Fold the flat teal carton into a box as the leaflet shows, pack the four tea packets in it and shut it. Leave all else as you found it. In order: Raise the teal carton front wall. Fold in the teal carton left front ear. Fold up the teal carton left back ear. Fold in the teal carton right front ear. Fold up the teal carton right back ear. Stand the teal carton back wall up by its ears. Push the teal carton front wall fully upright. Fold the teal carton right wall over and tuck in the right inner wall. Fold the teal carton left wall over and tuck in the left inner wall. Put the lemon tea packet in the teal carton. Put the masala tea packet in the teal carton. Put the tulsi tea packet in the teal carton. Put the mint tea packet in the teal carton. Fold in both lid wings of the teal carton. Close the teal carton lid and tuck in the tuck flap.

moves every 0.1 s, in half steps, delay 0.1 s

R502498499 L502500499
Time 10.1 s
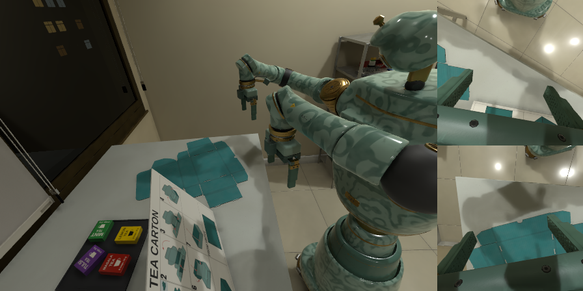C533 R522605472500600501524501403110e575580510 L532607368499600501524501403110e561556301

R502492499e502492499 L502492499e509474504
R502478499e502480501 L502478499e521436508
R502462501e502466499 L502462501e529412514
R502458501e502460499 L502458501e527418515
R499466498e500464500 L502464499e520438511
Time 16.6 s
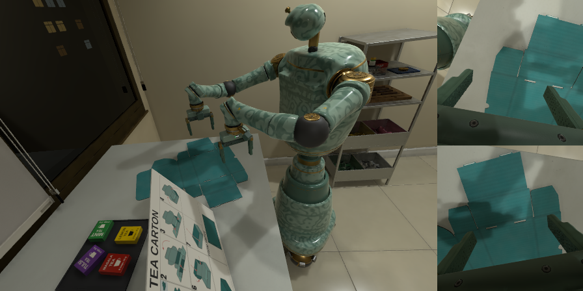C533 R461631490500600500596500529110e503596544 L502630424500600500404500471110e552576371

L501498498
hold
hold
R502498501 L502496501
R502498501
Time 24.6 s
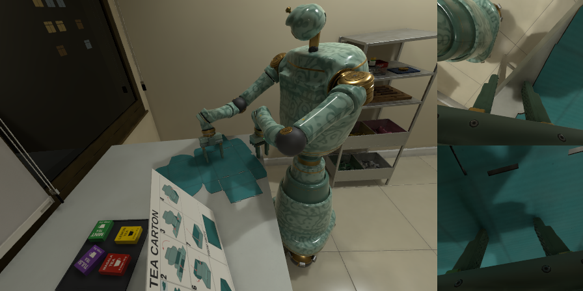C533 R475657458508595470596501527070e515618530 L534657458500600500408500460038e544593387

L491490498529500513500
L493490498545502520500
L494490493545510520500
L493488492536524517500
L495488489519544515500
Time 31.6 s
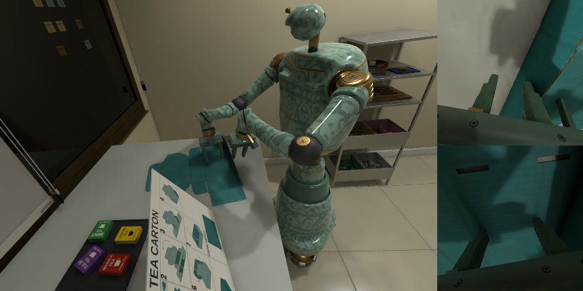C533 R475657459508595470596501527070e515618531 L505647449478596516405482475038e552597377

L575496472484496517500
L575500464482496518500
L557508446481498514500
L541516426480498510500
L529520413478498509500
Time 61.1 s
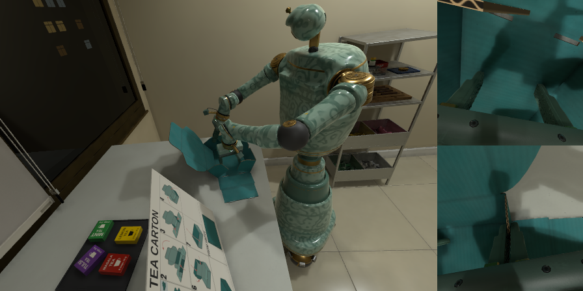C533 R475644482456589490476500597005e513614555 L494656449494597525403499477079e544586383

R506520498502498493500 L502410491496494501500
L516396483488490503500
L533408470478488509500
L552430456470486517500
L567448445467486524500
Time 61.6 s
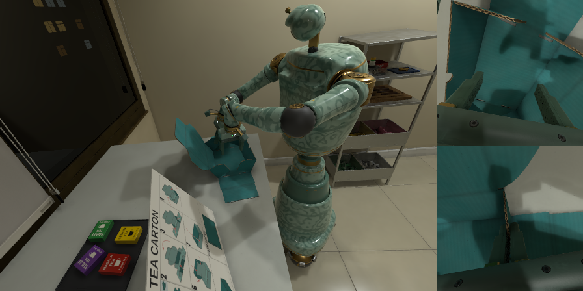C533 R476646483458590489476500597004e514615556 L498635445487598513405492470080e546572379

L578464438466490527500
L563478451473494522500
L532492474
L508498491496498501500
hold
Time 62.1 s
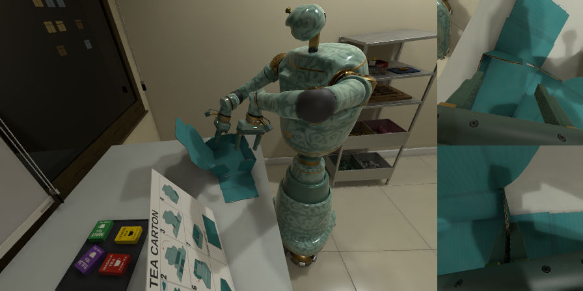C533 R476646483458590489476500597004e514615556 L512628434470595493411469468080e553558372

hold
L486500489497536488460
L474498476495570476460
L468496468495584470460
L467494466496586472500
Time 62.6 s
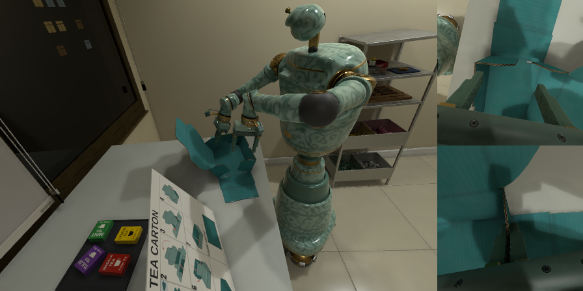C533 R476646483458590489476500597004e514615556 L509628431479598498402479498080e555560370

L466494468495586474500
L463496471495586476500
L455500480496588480465
L443506491500590485500
L435512500503590489500
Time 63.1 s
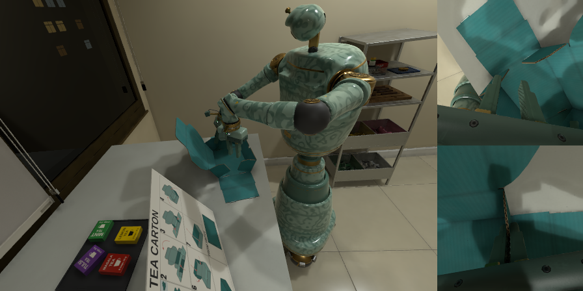C533 R476646483458590489476500597004e514615556 L498627424501600501428500569028e552566372

L432518503504588491500
L441538505505574494500
L456556505503558497500
L478560502502534499500
L494550502
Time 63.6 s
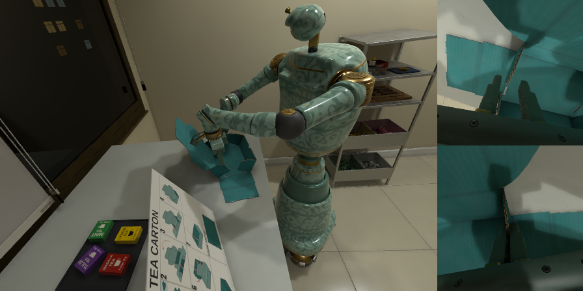C533 R476646483458590489476500597004e514615556 L484636425509600501484500599028e542577386

L501530502
hold
hold
hold
hold
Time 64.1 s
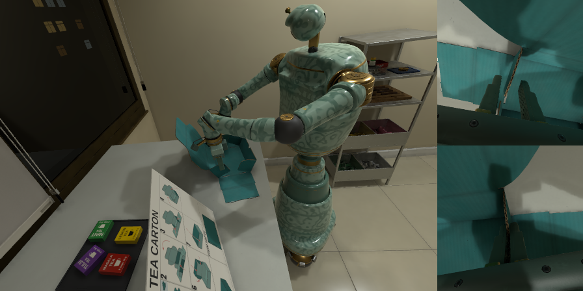C533 R476646483458590489476500597004e514615556 L484641425508600501487500599028e542582387

L498500499
L497500497
hold
L498502499
hold
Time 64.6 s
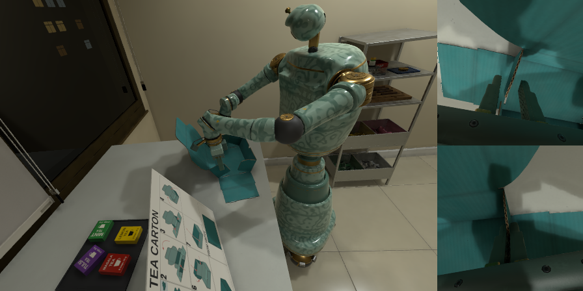C533 R476646483458590489476500597004e514615556 L484641425508600501486500599028e542582387

hold
R499514498501498498504 L500500500500500500493
hold
hold
L498500499500500500493
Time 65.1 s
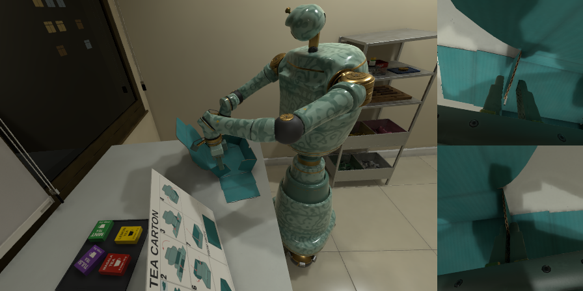C533 R476646482458590489476501597003e514615556 L484641425508600501486500599021e542582387

hold
L500500500500500500495
R500512500501498498504
L500500500500500500497
hold
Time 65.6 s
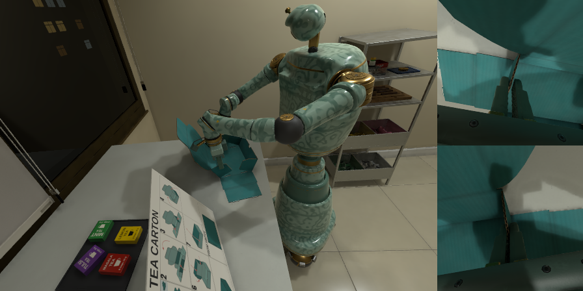C533 R476646482458590488476501597003e514615557 L484641425508600501486500599007e542582387

R500512500504500499500 L499500498500500500497
hold
hold
L499500498498500499504
R500508500 L500500500
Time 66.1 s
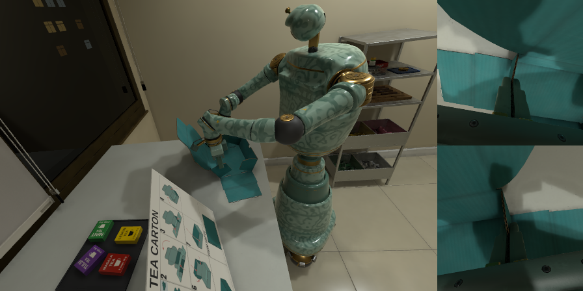C533 R476646482458590488476501597003e514615557 L484641425508600502487499599002e542582387

R500504500 L501502502498498501500
R491504492504498499500 L501502498498494501500
R484504482504496499500 L502502491498490501500
R479504477 L502502485498490501500
R478504475 L501502483498490501500
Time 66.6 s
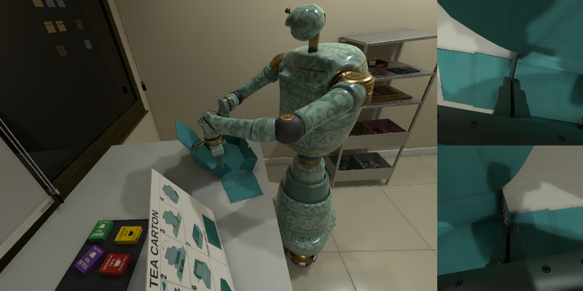C533 R474646480459590489475500597003e513615554 L484641424509600502481500598002e542582386

R478504475 L501502483498488501500
R479504477 L501502483498490501500
R485504485498498499500 L501502489499494502500
hold
hold
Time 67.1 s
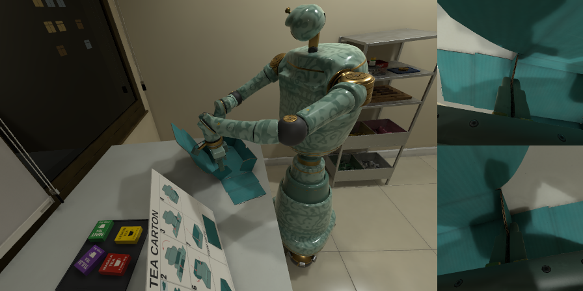C533 R470646475459590489473499596003e511614549 L485641421508600503474499596002e543582384

L500502500498500501500
R500504500499502498540 L499502498498500501492
R500504500499502498540
R500502500499502498540
R499500498500502500540
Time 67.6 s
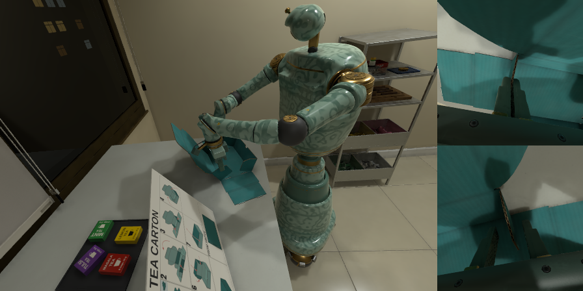C533 R470646476459591489473500596047e512614549 L484641421508600503473499596002e543582384

R499498498500500500533
hold
R502494501 L500502500
R514474504
R523448508e493484504
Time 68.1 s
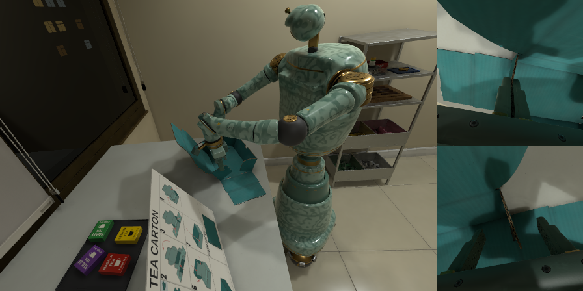C533 R470645475459591489473500596080e511614549 L484641421508600503473499596002e543582384

R529434508
R530436510498506499500 L502502499
R532454516487534491500 L507506502495498512500
R531474522477564484500 L514508504490496524500
R534486523471580479500 L518510505489496528500
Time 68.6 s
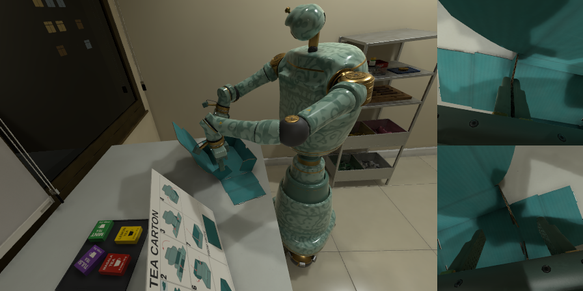C533 R478631478461591489489507599080e508607551 L485641421502600501472500596002e544581383

R534488523471582479500 L518512505489498528500
R539490520472584481500 L516514506491498526500e521502473
R546496514472584483500 L518514505491500526500
R548500509472584483500e493476510 L518516505491500526500
R551500504473586485500e493476506 L518518505491500526500
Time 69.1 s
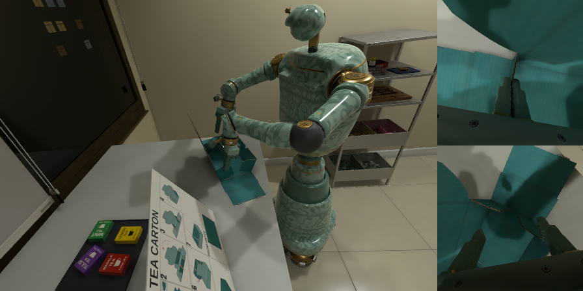C533 R488629483467594490560529575080e506599557 L489643422475596492470500595002e551582374

R553502503475586486500e492474502 L516518506490500524500
R549502503478580488500e492474502 L516518506492502521500
R530502502485550490500e494484502 L512514505495502512500
R511500501494520495500
L503508503499500498500
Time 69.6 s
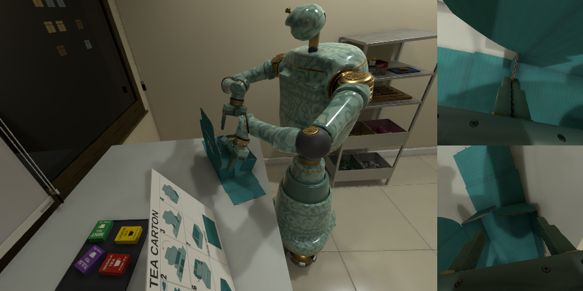C533 R499630484470595491593531520080e504594558 L492645423456589487470500595002e555586370

R500498500500500500500
hold
R500504500498500501530 L502510501499500498504
R499526498498500507500
R495550497497500511500 L502512501
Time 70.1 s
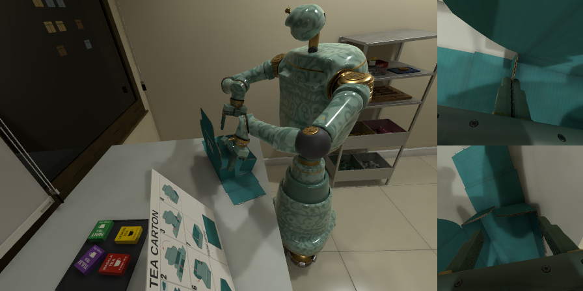C533 R499630484470595491593532519100e504594558 L492645423456589486470500595002e555586370

R484560494 L503514503
R473556493
R468536491502500491500
R470518490504500484500
R470508490505500480500
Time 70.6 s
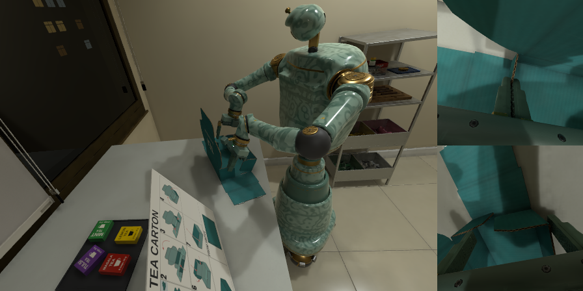C533 R493643482469595491593532519110e508604558 L492645423456589486470500595002e555586370

R472508491505500480500
R481510493504502486500
R490512495502506493500
R499510490500516494500e501506483
R500508485497528490500
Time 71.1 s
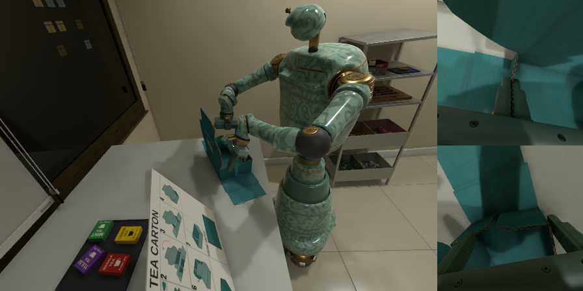C533 R489645480481598494596520518110e507603554 L492645423456589486470500595002e554586371

R501506481497534488500
R501508481497532488500
R500508487497520490500
hold
R499510496498504494500
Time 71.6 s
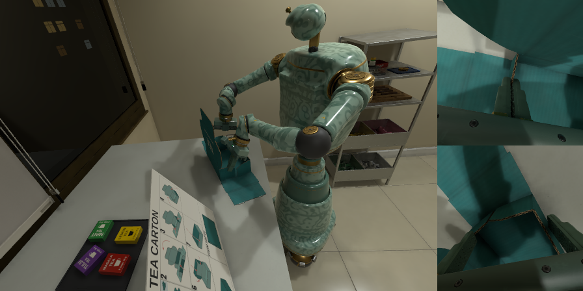C533 R489644477484599496599515496110e505601550 L492645423456589486470500595002e555586371

hold
L503514503501502498540
L503514503501502498540
L498506499500500500529
hold
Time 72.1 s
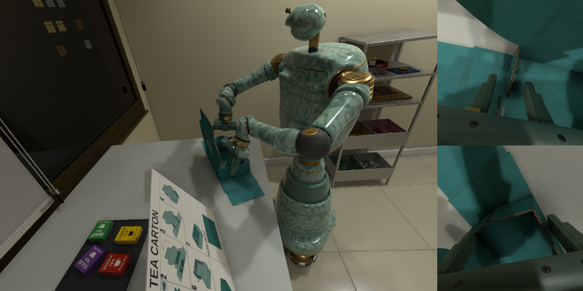C533 R489644476485599496599515495110e505601549 L492647424457589487470500596046e555587371

L500500500
L506506500499500502500
L512516499497500505500
L516520497498500507500
L515520500498500507500
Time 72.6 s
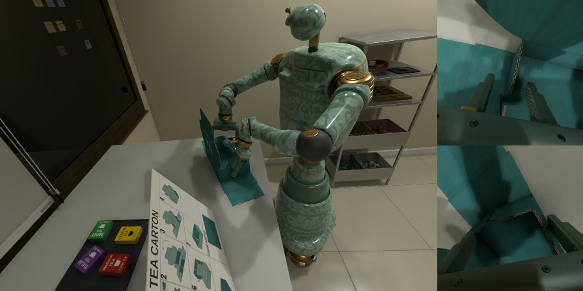C533 R488644476485599496599515495110e505601549 L494649423455588486470500595048e555588370

L510512499
hold
hold
hold
L494502500500502500493
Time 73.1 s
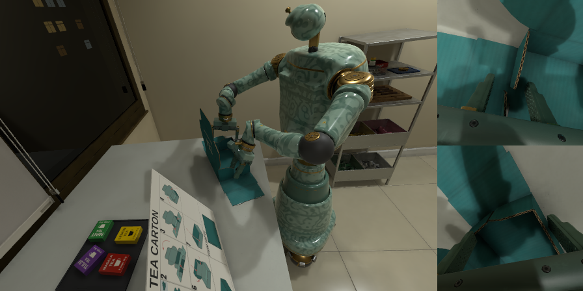C533 R488644476485599496599515495110e505601549 L496651423452587485470500595048e557590369

L489502497500504500500
L491500498500502500493
hold
L500500500500500500493
hold
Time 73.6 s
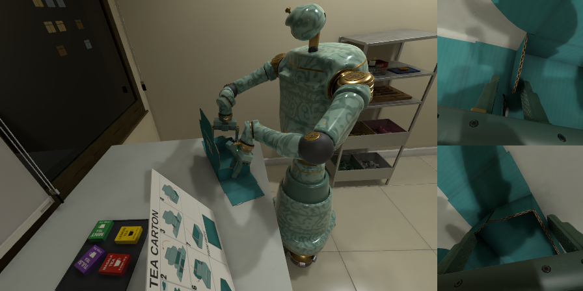C533 R488644476485599496599515495110e505601549 L494651423452587485471500596027e557590370

L500502500500500500493
L498500501
L498500501500500500493
hold
L499506502500500500495
